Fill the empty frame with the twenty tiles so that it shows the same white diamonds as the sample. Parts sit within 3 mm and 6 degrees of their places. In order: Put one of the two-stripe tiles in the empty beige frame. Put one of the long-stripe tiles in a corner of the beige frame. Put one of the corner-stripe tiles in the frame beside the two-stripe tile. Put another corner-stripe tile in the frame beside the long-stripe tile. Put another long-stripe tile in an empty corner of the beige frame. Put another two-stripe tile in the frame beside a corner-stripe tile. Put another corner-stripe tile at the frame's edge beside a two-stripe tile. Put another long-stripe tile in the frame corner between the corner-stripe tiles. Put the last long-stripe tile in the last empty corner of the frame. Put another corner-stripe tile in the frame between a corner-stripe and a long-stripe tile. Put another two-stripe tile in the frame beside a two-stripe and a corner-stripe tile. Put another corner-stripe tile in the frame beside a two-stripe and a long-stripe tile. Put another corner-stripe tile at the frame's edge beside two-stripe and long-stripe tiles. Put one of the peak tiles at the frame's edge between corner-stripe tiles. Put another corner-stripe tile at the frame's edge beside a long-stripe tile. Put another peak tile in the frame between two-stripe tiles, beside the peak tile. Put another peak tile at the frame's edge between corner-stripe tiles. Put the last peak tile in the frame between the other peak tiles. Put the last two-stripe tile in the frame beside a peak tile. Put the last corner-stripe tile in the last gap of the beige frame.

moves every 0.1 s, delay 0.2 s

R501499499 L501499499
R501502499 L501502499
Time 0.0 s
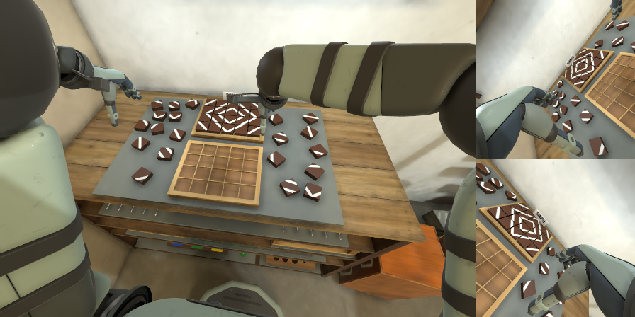C552 R515589359500600501518499598081t513490603i518589604m503590605r489590602e547518279 L431570345501600500483500401081t513510603i518411604m503411605r489410602e464505272

R501508498e500510501 L501508498e500509502
R500517498e500518501 L500516498e500518501
R500523499e500523502 L500522499e500522502
R501524499e500523502 L501523499e500522503
R501522499e500522502 L501522499e500521502
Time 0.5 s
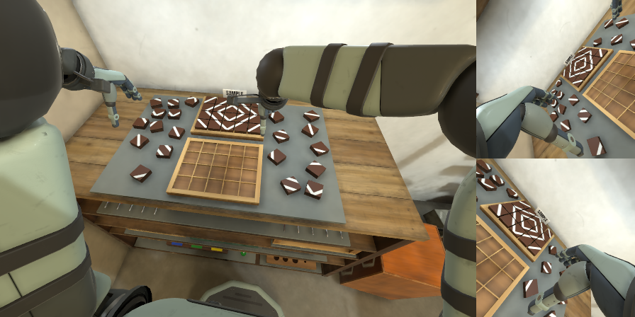C552 R515590359500600501518499598081t513490603i518589604m503590605r489590602e547517279 L431570345501600500483500401081t513510603i518411604m503411605r489410602e464504272

R501520499e500521501 L501520498e500521501
R501519498e500521501 L501520498e500521501
R500519498e500522501 L500519499e500521501
R500517499e499521500 L500516499e499521501
R501511499e499518499 L500511499e499518499
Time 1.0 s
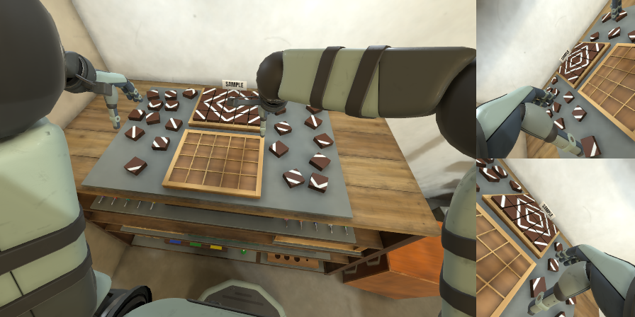C552 R515591359500600501518499598081t513490603i518589604m503590605r489590602e547518280 L431572345501600500483500401081t513510603i518411604m503411605r489410602e465505272

R501503499
L501499498
hold
hold
hold
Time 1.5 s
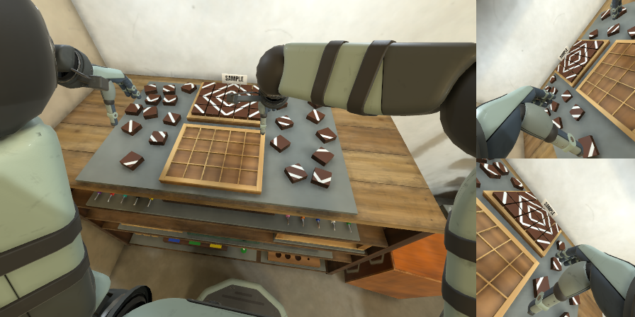C552 R515588359500600501518499598081t513490603i518589604m503590605r489590602e547518279 L431569345501600500483500401081t513510603i518411604m503411605r489410602e464505272

L501500499
Lr500504501
Li501500500m501500500r500524499
Li502500500r501550481
Lm502500500r502549460
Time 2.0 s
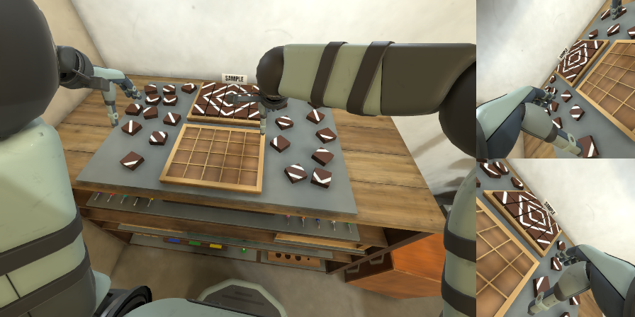C552 R515589359500600501518499598081t513490603i518589604m503590605r489590602e547518279 L431570345501600500483500401081t513510603i518411604m503411605r489413603e464505272

Lr502528457
hold
hold
Lr500500497
hold
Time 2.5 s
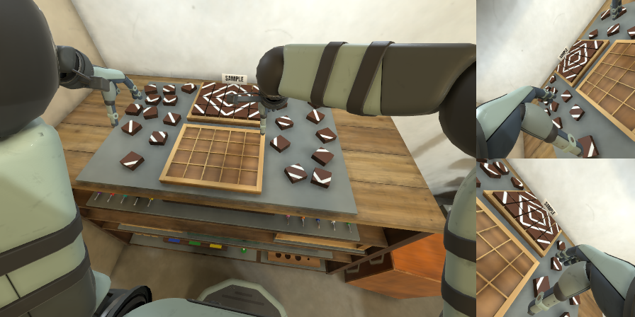C552 R515589359500600501518499598081t513490603i518589604m503590605r489590602e547518279 L431570345501600500483500401081t513511603i520411604m505411605r491467557e464505272

Rr500496501
Ri501500500m501500500r500476499
Ri502500500r501450481
Rm502500500r502451459
Rr503473456
hold
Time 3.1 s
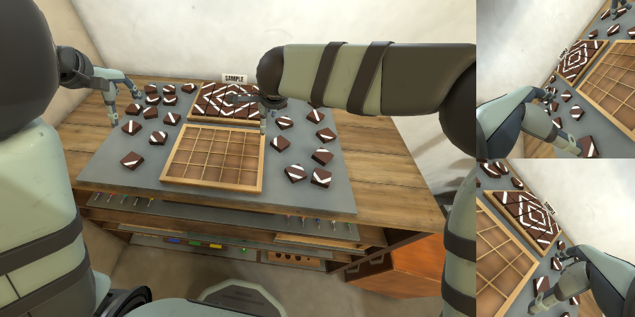C552 R515589359500600501518499598081t513490603i519589604m504590605r490540583e547518279 L431570345501600500483500401081t513511603i520411604m506411605r491467556e464505272

Rr500499493
Rr500500498
B501500502
B504499512
Rr500500499 B508498528
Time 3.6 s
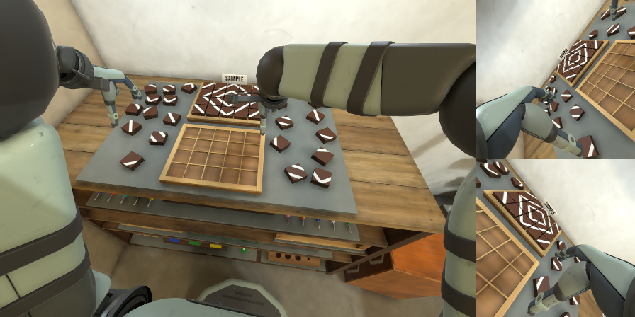C552 R515589359500600501518499598081t513489603i520589604m505590605r492534557e547518279 L431570345501600500483500401081t513511603i520411604m506411605r491467556e464505272

B512496544
B516495556
B519495564
B521495569
B521495569
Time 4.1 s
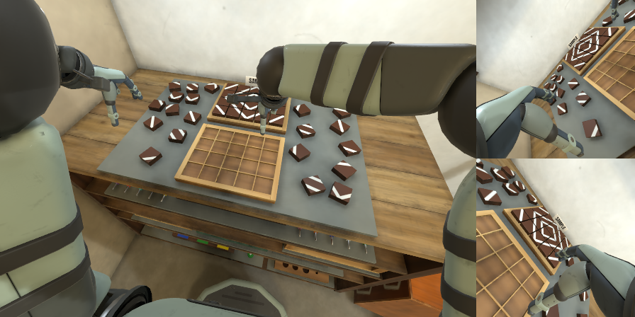C552 R515589359500600501518499598081t513489603i520589604m505590605r492534556e547519277 L431570346501600500483500401081t513511603i520411604m506411605r491467556e465505272

B519495565
B516496557
B513497545
B509498530
B504499514
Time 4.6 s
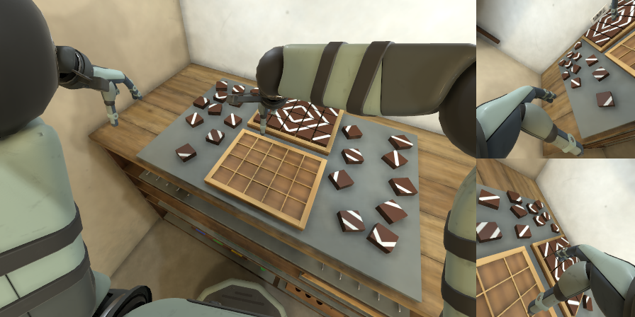C552 R515589359500600500518500598081t513489603i520589604m505590605r492534556e547518277 L431570345501600500483500401081t513511603i520411604m506411605r491467556e465505271

hold
hold
hold
hold
hold
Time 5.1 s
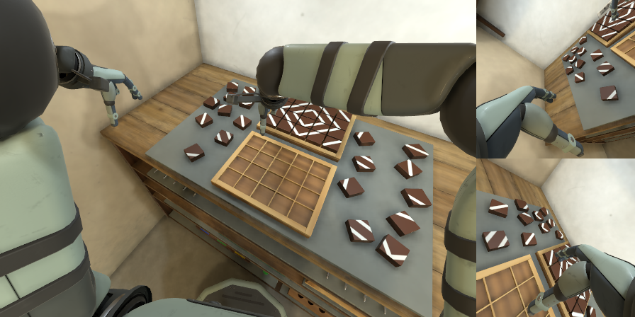C552 R515589359500600501518499598081t513489603i520589604m505590605r492534556e547518279 L431570345501600500483500401081t513511603i520411604m506411605r491467556e464505272

R507501498500499500500t500503501i500495501m500497500 L505504502500501500500t500497501i500505501m500503500
R516502496500498500500t500506501i500492501m500494500 L512509504500502500500t500494501i500508501m500506500
R528504494500497500500t500509501m500491500 L520516508500503500500t500491501m500509500
R538507493500495500500i500495500m500495500 L528523513500505500500i500505500m500505500
R549510492500493501500t500505500i500497500m500495500 L536530518500506501500t500495500i500503500m500505500e508509514
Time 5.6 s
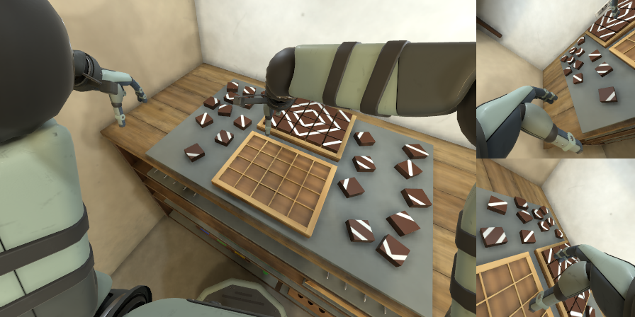C552 R519590358500600501516499599077t513494604i520582605m505585605r492534556e550518279 L435573347501600500481500402078t513506604i520418605m505415605r491467556e466506273

R557511491500492500500t500504500m500498500 L541535521501507501500t500496500m500502500r500500499e505508514
R562512489500492500500t500511501i500494501m500494500r500500498 L546537523501508500500t500490501i500506501m500506500r500500498e498507515
R564512488500491500500t500501500i501500500m500499500r499500500 L549537524501509500500t500499500i500501500m500501500r500499500e491508519
R565512488500491500500t500498500i500501500r500500501 L550536525501509500500t500502500e487510523
R565511489500491500500m500501500r500500501 L550534526501509500500r500500501e490515528
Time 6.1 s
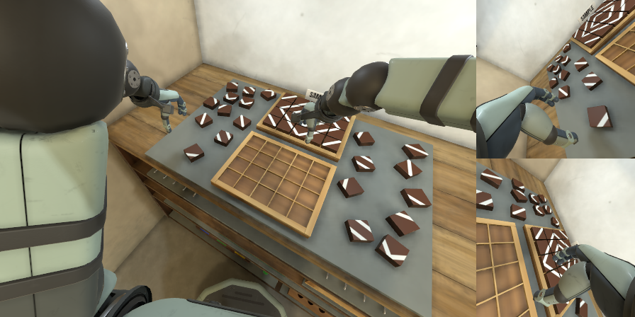C552 R551596353500600500500500600059t513505605i520576606m505577605r492534555e579519270 L458593360500600499467499406059t513495605i520424606m505423605r491466555e467511282

R565512489500491500500 L547532524500509500500e494519530
R566511489500491500500 L541529521500507500500e501523528
R566510488500491500500 L530526515501505499500
R565509488500491499500 L519521509501504499500
R565508489500491499500 L509515504
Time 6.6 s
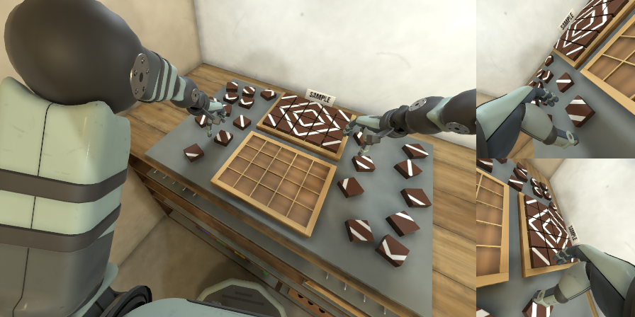C552 R584602348499600500485499599064t513501605i520578606m505578605r492534556e597526260 L479609372500600499454499411065t513499605i520422605m505422605r491466556e464518293

R564508489500491500500 L502509501
R559510490500492500500 L499504500
R551511491500493499500 L499501499
R537513493500494499500
R523515495
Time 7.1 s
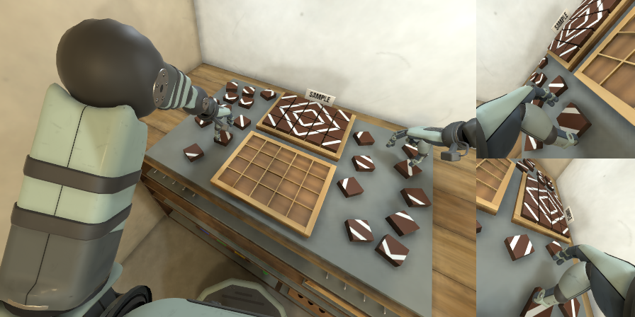C552 R618608343499600500469499595064t513501605i520578606m505578605r492534556e608536255 L483615374500600500452500412065t513499605i520422605m505422605r491466556e466524298

R511513497500499500500
R504508499
R500503499
R498500499500500499500
R498499499
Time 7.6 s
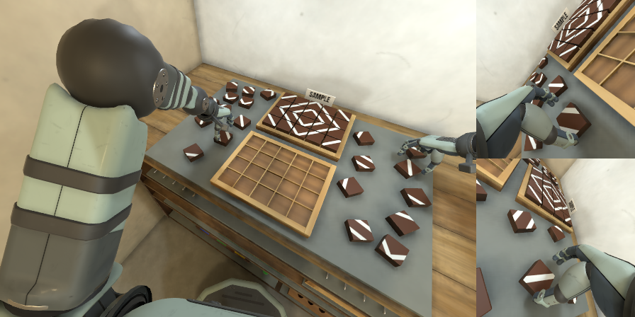C552 R628615341499600500465500594065t513501605i520578606m505578605r492534556e610543257 L483615374500600500452500412065t513499605i520422605m505422605r491466556e466524298

hold
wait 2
R498498499
R497497498 L498499498
R498498498
hold
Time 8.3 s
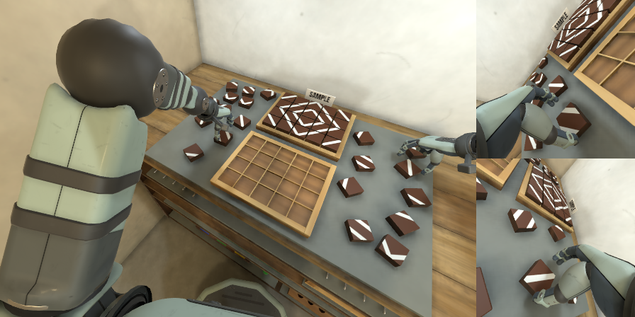C552 R628615341500600500465500594065t513501605i520578606m505578605r492534556e610543257 L483615374500600500452500412065t513499605i520422605m505422605r491466556e466524298

hold
hold
L498507500t500498500i500503500m500504500
L497515500500501500500t500497500i500505500m500505500
L497516500t500497500m500505500
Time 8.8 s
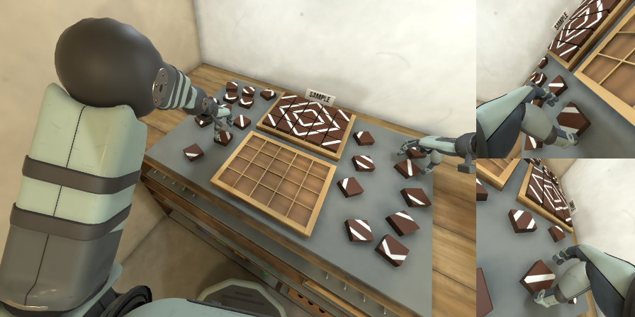C552 R627615341500600500465500594065t513501605i520578606m505578605r492534556e610543257 L483615374500600500452500412065t513499605i520422605m505422605r491466556e466524298

L498512500t500497500i500505500m500505500
L499506499t500497500i500505500m500505500
Lt500497500i500505500m500505500
Lt500497500i500505500m500505500
Lt500497500i500505500m500505500
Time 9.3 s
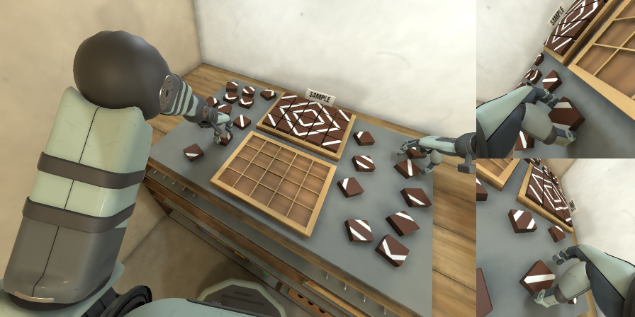C552 R627615341500600500465500594065t513501605i520578606m505578605r492534556e610543257 L482621374500600500451500413052t513495605i520430605m505430605r491466556e466527301

Lt500501500i500505500m500505500
Lt500498500i500501500m500501500
Lt500490499i500502499m500502499r500500498
Lt501483498i500504499m500504498
Lt501483498i500507499m500506498r500500497
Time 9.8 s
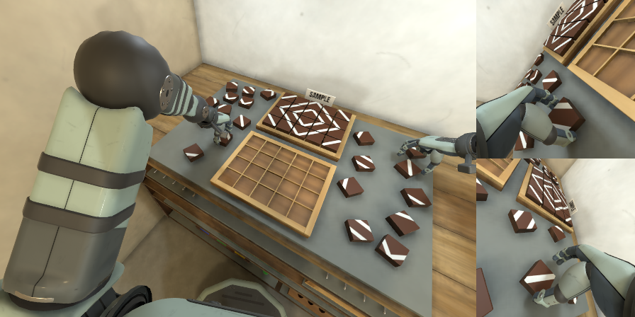C552 R627615341500600500465500594065t513501605i520578606m505578605r492534556e610543257 L482621374500600500451500413047t513494605i520434605m505434605r491466555e466527301

Lt501484498i499510499m500510498
Lr500500498
L499495499r500500498
L499490499t501483498r500500498
L500485498
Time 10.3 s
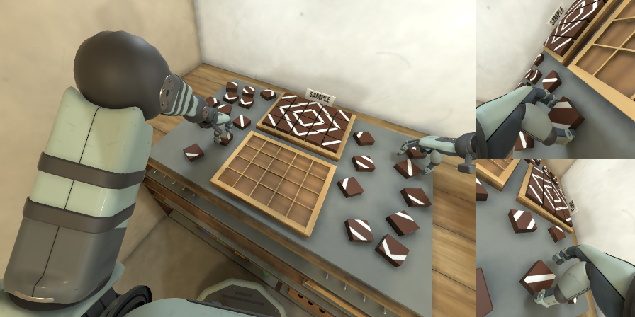C552 R627615341500600500465500594065t513501605i520578606m505578605r492534556e610543257 L482621374500600500451500413045t513492604i520434605m506435605r491466552e466527301

L501482495r500499498
L506478488499500500500e497485488
L513476480498501500500e497481483
L520481469496501499500m499508498r500499498e499481480
L525488460495502498500e501483478
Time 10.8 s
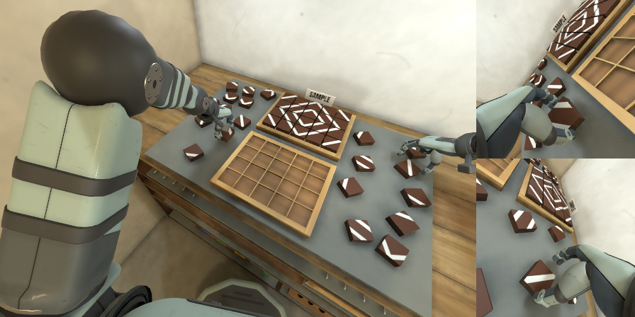C552 R627615341500600500465500594065t513501605i520578606m505578605r492534556e610543257 L485612370500600499451499413045t513492604i520435605m506435605r491465549e465522296

L528494456495502498500e500485480
L528498456495502498500e499488483
L526500460495501498500e496491488
L523501464495501499500e498494491
L518502472496502499500e502497494
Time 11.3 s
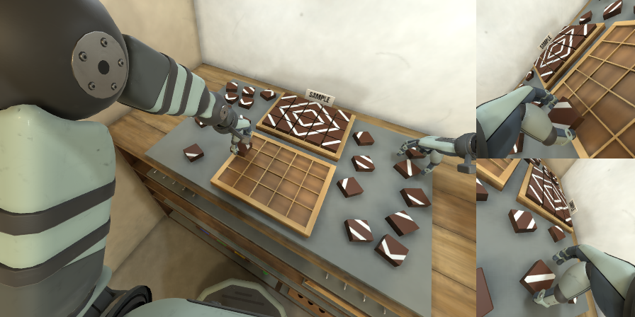C552 R627615341500600500465500594065t513501605i520578606m505578605r492534556e610543257 L499608349503599490448493415045t513492604i519435605m505435605r491464547e465512285

L512503479497501499500e500499498
L508503487e497501503
L503503493e496502505
hold
hold
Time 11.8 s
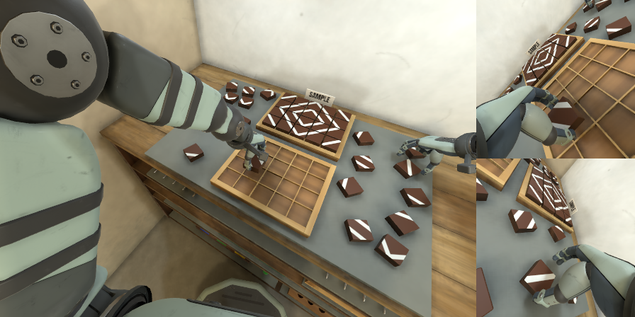C552 R627615341500600500465500594065t513501605i520578606m505578605r492534556e610543257 L507609337504599485447489416045t513492604i519435605m505435605r491464547e463510281

hold
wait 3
R499506498t500502500i500498500m500497500 L500504499500501499500
R499513498t500503500i500497500m500495500 L500509498499502498500
R499514498t500503500i500496500m500495500 L500511498
R499510499t500503500i500497500m500495500 L499510498
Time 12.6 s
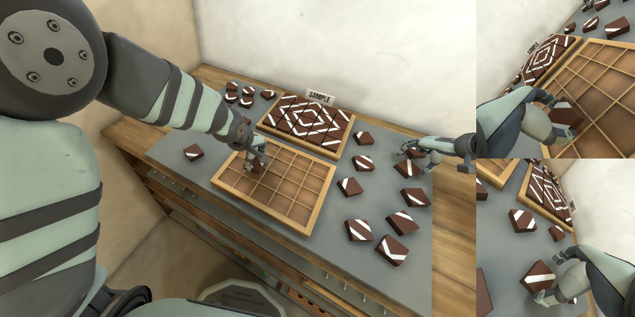C552 R627616341500600500465500594064t513502605i520578606m505578605r492534556e611543257 L508610337504599485446489416045t513492604i519435605m505435605r491464547e463510283

R499506498t500503500i500496500m500495500 L499508498
Rt500503500m500495500 L499506499
Rt500503500i500496500m500495500 L498503501
Rt500503500i500496500m500495500 L497502503501500500500
Rt500503500i500496500m500495500 L498502501506500501500
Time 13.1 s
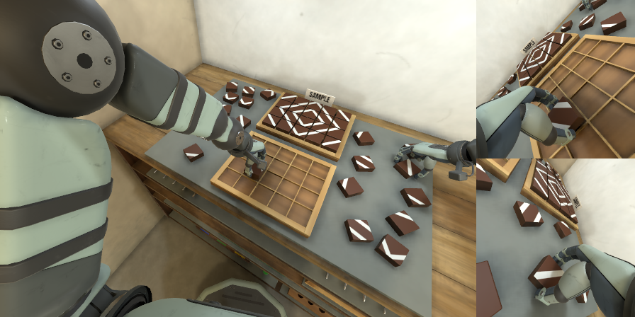C552 R627621341500600500465500594052t513506605i520572606m505569605r492534556e611545258 L508616336505599484445489417045t513492604i519435605m505435605r491464547e464513286

Rt500499500i500496500m500501500 L499503498510500502500e509500496
R499498499i500495500m500501500 L500503497511500503500t499483498r500499499e507500497
Ri500495500 L500502497509500502500
Rt500504500i500499500m500497500
Rt500511499i500498499m500494498r500500498
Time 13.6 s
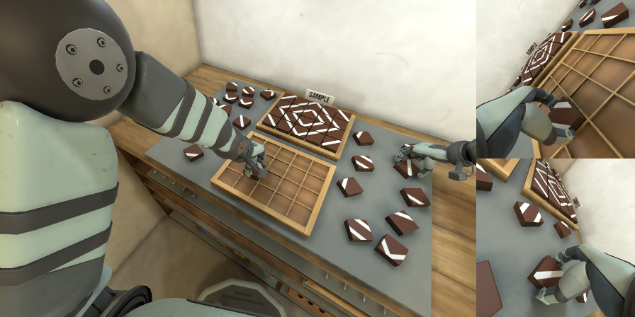C552 R627621341500600500465500594049t513506605i520567606m505568606r492534556e611546258 L508617337503600496446498416045t513492604i520435605m505435605r491464547e466513285

Rt501517499i500495499m500492498
Rt501516499i499493499r500500497
Rt501517498i499491499m500491498 Lt500487499i500506499m500506499
R499494499r500500498 Lt500496500i500502500m500502500e497502504
R498489499r500500498 L499500499501500501500t500501500i500499500m500499500e495502505
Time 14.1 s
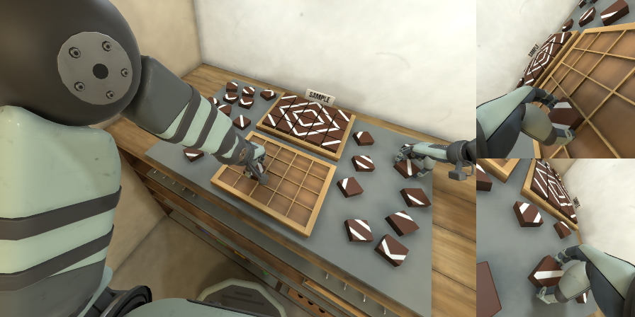C552 R627621341500600500465500594045t513508605i520566605m505566605r492534553e611545258 L508618337502600499446501416045t513493604i520435605m505435605r491464547e467513284

R495483499r500500498 Le494502506
R491480499499498500500 Li500499500m500499500
R480476499499495500500r500500498 L499498499t500501500i500499500m500499500
R466475498498491499500e493484498 L499496499t500503500i500497500m500497500
R450482497497487499500 L499493499t500506500i500492500m500492500r500501502
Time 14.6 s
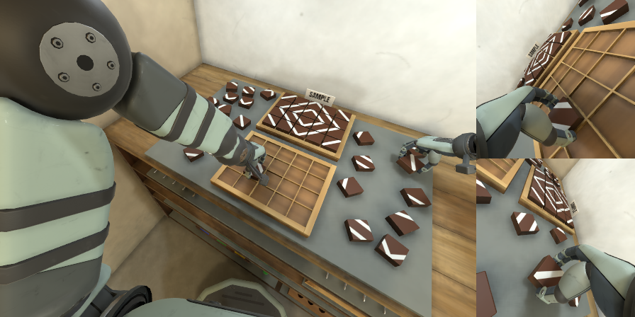C552 R625614341500600499463501593045t513508605i520566605m506565605r492534550e610542257 L508618337501600500446501416049t513495604i520433605m505433605r491464547e465513285

R439491498496484500500r500501498 L498489499t500507500i500490500m500489500r500502505
R435497498496483500500 L497485504t500503500r500502506
R433499498496482500500 L496483510500499500500i500496500r500502505
R433499497496482500500 L492483521500496500500t500498500r500501504
R435499497495483501500r500501499 L487486533500494500500t500499500
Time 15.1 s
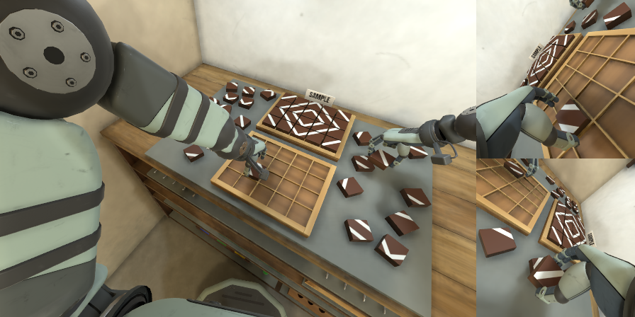C552 R596608340502600494439506579045t513508605i520566605m506565605r492535547e604533258 L507613338501600500446501416066t513501604i520423605m505422605r491466552e463511283

R440500497496484501500 L482492546500493500500
R446500498497486501500 L480497555500491500500
R457501498497489501500 L479500557500490500500r500500501
R469502498498492501500 L479500557500491500500
R481503498499495501500 L479499557500491500500
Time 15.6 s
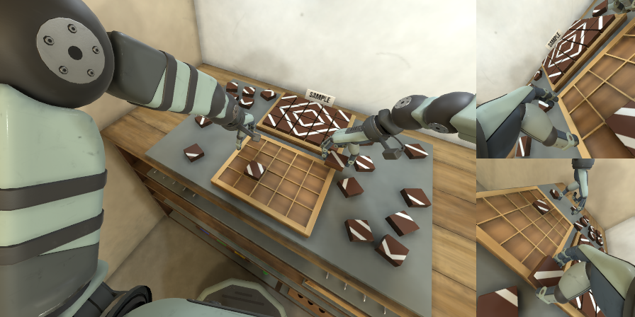C552 R564608339504599487419511557045t513508605i520566605m506565605r492536546e594528267 L500608361501600500457500410066t512500604i520422605m505422605r491467555e459514290

R490502499499497501500 L479499557501490500500
R496501499 L479499557501490500500
L480499556501491500500
L481502552501491500500
L483507545501492500500
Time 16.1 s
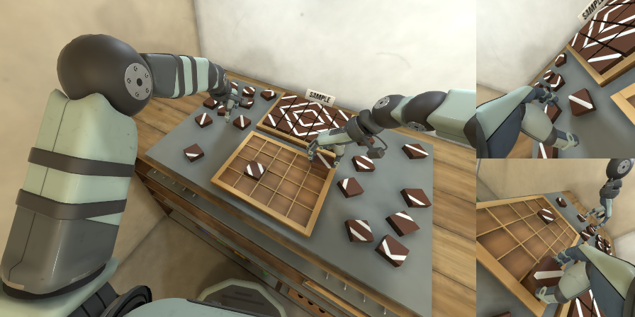C552 R557610338504599485415511551045t513508605i520566605m506565605r492536546e590529271 L488608393500600499474499403066t512500604i520422605m505422605r491467556e458529305

L488512532501495500500
L493514519501497500500
L497511508
L498507502501499500500
L499502499
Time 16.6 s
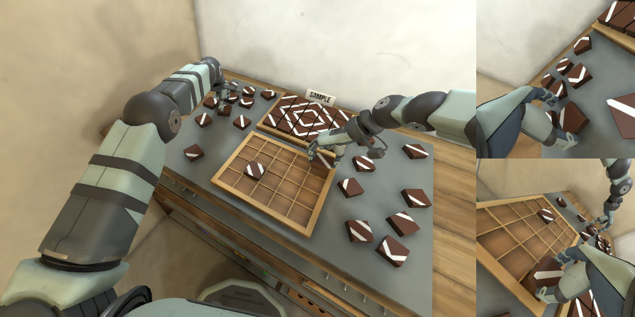C552 R557610338504599485415511551045t513508605i520566605m506565605r492536546e591528271 L482614411500600499484499401066t512500604i520422605m505422605r491467556e460554316

hold
L499499498
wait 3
L499499497
L499498496
hold
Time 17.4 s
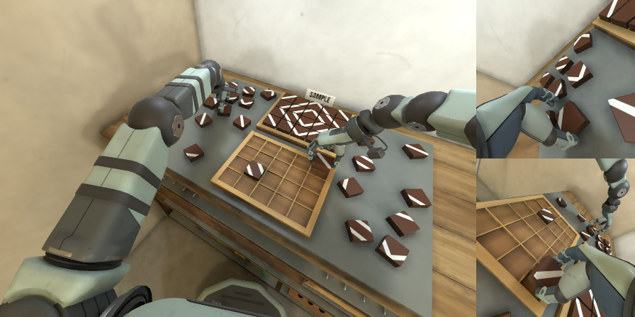C552 R557610338504599485415511551045t513508605i520566605m506565605r492536546e591528271 L482616412500600500484500401066t512500604i520422605m505422605r491467556e460557317

hold
L499500498
hold
hold
hold
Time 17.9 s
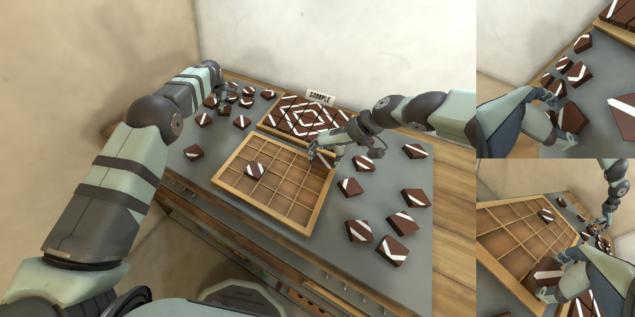C552 R557610338504599485415511551045t513508605i520566605m506565605r492536546e591528271 L482616412500600500484500401066t512500604i520422605m505422605r491467556e460556317

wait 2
R501504499500500499500 L499505498t500495500i500503500m500504500
R502509498499501499500 L499510498501500499500t500494500i500505500m500505500
R502511498 L499512499t500494500m500505500
R501510498 L499509499t500494500i500505500m500505500
R499507498 Lt500495500i500505500m500505500
R499505499 Lt500495500i500505500m500505500
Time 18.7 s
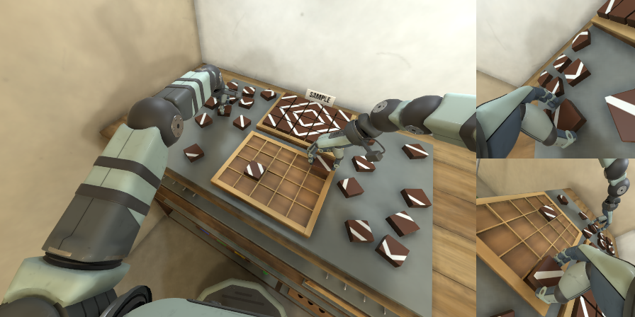C552 R558613338505599484415512552045t513508605i520566605m506565605r492536546e591530272 L482619412500600500484501401056t513495604i520426605m505426605r491467556e460558317

R499502501 Lt500495500i500505500m500505500
R498500503501500500500 Lt500499500i501500500m501500500
R498500501505500501500e507505498 Lt500493500i500502500m500502500r500500499
R500502498510500502500 Lt501487499i499505500m500505499r500500498
R501502496511500502500 Lt501483498i499508499m500508499r500500497
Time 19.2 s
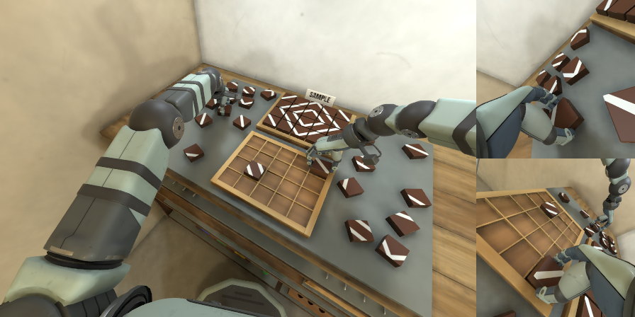C552 R557616339505599485415512552045t513508605i520566605m506565605r492536546e591531273 L482621412500600500484501401048t513491604i520431605m505431605r491467556e460558317

R500502497509500502500
R500501498505500501500 L499500498t501484498i500509499m500509498r500500498
Rm499493499 Lr500500498
R499500499 Lr500500498
hold
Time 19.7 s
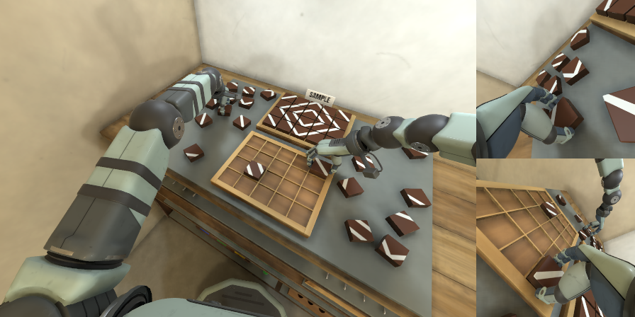C552 R558617338501600500415501553045t513507604i520565605m506565605r492536546e597532268 L482621412500600501484501401046t513489604i520432605m505431605r491467552e460559317

Rt500513499i500494499m500495499 L499498498r500499498
Rt500504500i500498500m500498500 L499495498
R500500499499500501500t500499500i500501500m501500500 L499490498
Rm500501500 L499485495500502500500r500499498
Ri500501500m500501500 L500480491499505500500
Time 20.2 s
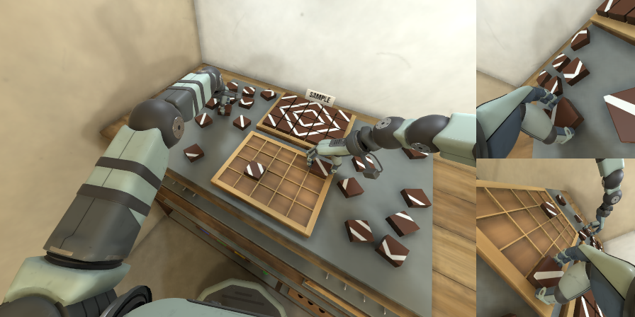C552 R558617338501600500415501553047t513506604i520565605m505565605r492536546e597532268 L482619412500600501484501401045t513490605i520432605m505432605r491466549e460558317

R499498499t500499500i500501500m500502500 L503477482499511500500
R499497499t500497500i500503500m500504500 L505478472499517500500
R499493499t500494500i500508500m500510500r500499503 L507483461498524499500
R500488499t500493500i500511500m500511500r500498505 L509490452498530499500
R503485502500502499500t500496500i500508500r500499506 L509496449498532498500
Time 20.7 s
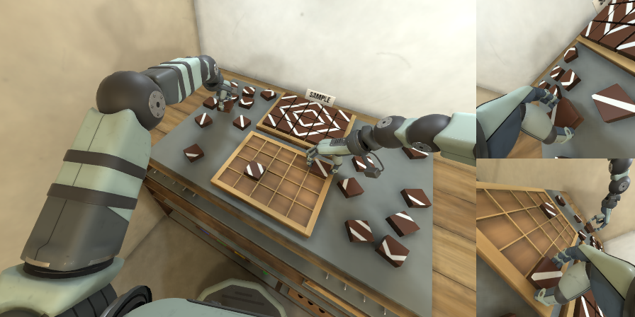C552 R558616338500600499415501553053t513503604i520568605m505569605r492536547e597533268 L484609403500600499465499406045t513490605i520432605m505432605r491465548e456544313

R508484505500505499500t499500500r500499505 L509499449497533498500
R517486512500510500500t500502500r500500504 L510500450497533498500
R526489519501515500500t500502500 L510500450497533498500
R535494524501520500500 L510500450497533497500
R542497528500523500500 L510500449497533497500
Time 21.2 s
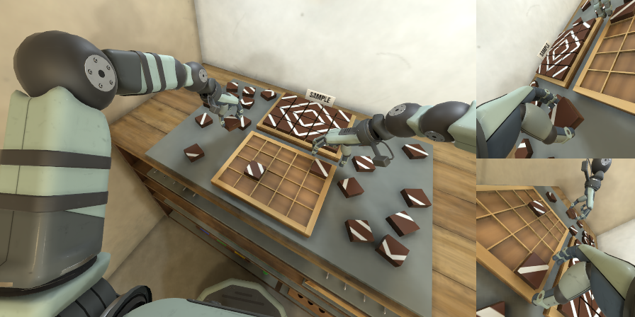C552 R564609343501600499421501562066t513500604i520578606m505578605r492534554e597530266 L490608376502600494418498443045t513490605i520432605m505432605r491465548e447529306

R544499530500525500500 L510500449498533497500
R543500531501525500500 L510500450498533497500
R544500531501525499500 L510500450497532496500
R543500530501524499500 L510501450497532496500t502483497i499508499r500499499
R539503527501522500500 L509501454498530496500
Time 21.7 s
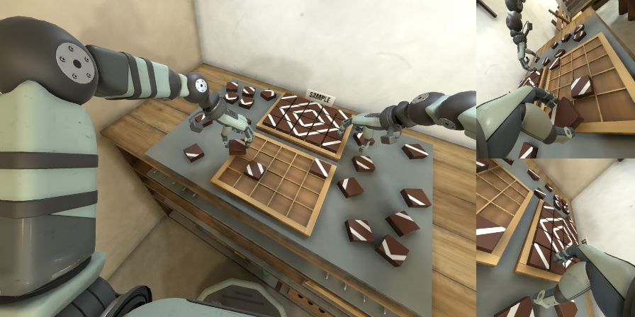C552 R586608359500600499456500590065t513500604i520578606m505578605r492534555e598535270 L496608349503599490400503500045t513490605i520432605m505432605r491465548e444525303

R534506523500520500500 L508501459498526496500
R525511517500515499500 L506501467498521497500
R515513511501509499500 L504501476499515497500
R507511505501505499500 L502502484500509498500
R502507501 L501502491500505499500
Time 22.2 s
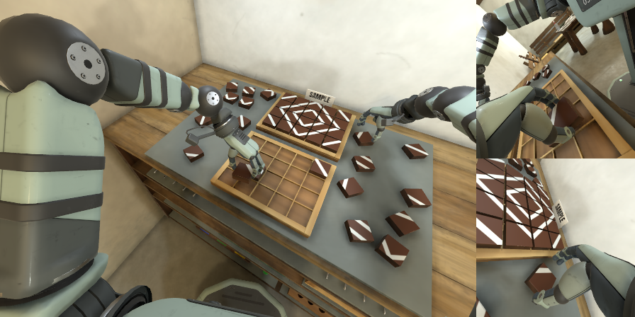C552 R605612371500600499490501599065t513500604i520578606m505578605r492534555e594543279 L500608327503599485412510546045t514489604i520432605m505432605r491464547e448524302

L500501496
R499500498500500500500 L499500498
hold
L499499499500500500500
L499499500
R499499499
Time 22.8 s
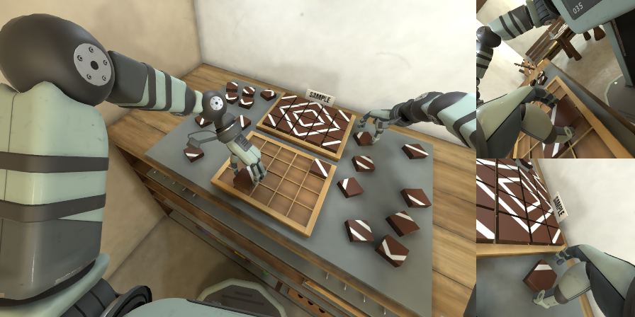C552 R606615372500600500493500600065t513500604i520578606m505578605r492534555e594546281 L501609324504599485415511552045t514489604i520432605m505432605r491464547e449524302

hold
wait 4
L499500500
Lt500483498
hold
hold
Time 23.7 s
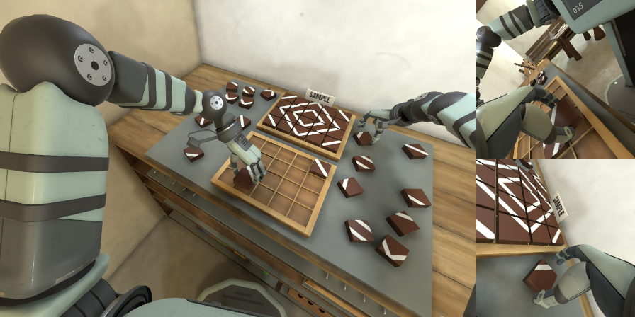C552 R606615372500600500493500600065t513500604i520578606m505578605r492534555e594546281 L501609324504599485415511552045t514489604i520432605m505432605r491464547e449524303

hold
hold
hold
R499504498t500504500i500498500m500496500 L499504499499501499500
R499509498t500505500i500496500m500495500 L499509499498501499500
R499510499500501500500t500505500m500495500 L500511499
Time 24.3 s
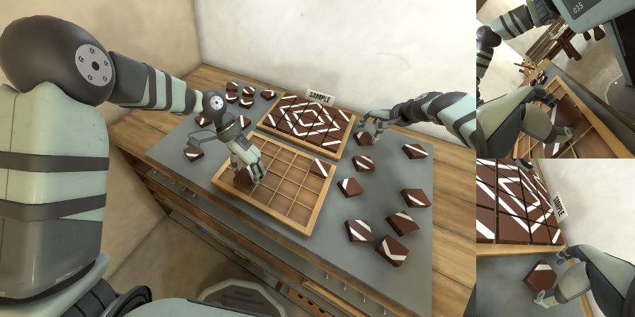C552 R606615373500600500492500600065t513500604i520578606m505578605r492534555e594546281 L501609325504599485416511552045t513489605i520432605m505432605r491464547e449525303

R499507499t500505500i500496500m500495500 L500510498
R499503498t500505500i500496500m500495500 L499508498
Rt500505500i500496500m500495500 L499505499
Rt500504500i500496500m500495500 L498503501
Rt499500500i500496500m500500501 L498502502501501500500
